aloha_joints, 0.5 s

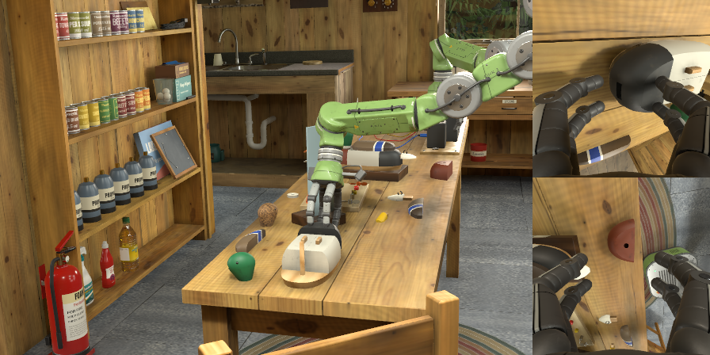R joints 60 -2 82 19 138 123 -87, 317 -608 970, 0 0 -100, -97 26 0, 79, tips 19 -48 147, 18 48 147, -18 47 147, -18 -48 147. L joints -15 45 2 37 124 103 64, 648 152 869, 9 40 -91, 16 90 40, 60, tips 19 48 146, 18 -29 145, -18 -29 145, -18 50 145. Torso joints 785. Base. Camera 509 1769 1375, 16 -96 -23, -99 -16 -4
[-0.255, 0.793, 0.030, 0.643, 2.163, 1.803, 1.118, 0.48, 0.019, 0.048, 0.146, 0.018, -0.029, 0.145, -0.018, -0.029, 0.145, -0.018, 0.050, 0.145, 1.041, -0.037, 1.439, 0.325, 2.403, 2.138, -1.516, 0.63, 0.019, -0.048, 0.147, 0.018, 0.048, 0.147, -0.018, 0.047, 0.147, -0.018, -0.048, 0.147, 0.785, 0.000, 0.000, 0.000]

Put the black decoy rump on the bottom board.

[-0.234, 0.758, 0.050, 0.676, 2.210, 1.826, 1.065, 0.32, 0.019, 0.032, 0.145, 0.018, -0.028, 0.145, -0.018, -0.028, 0.145, -0.018, 0.027, 0.145, 1.036, -0.037, 1.443, 0.324, 2.398, 2.143, -1.514, 0.63, 0.019, -0.048, 0.147, 0.018, 0.048, 0.147, -0.018, 0.048, 0.147, -0.018, -0.048, 0.147, 0.784, 0.000, 0.000, -0.001]
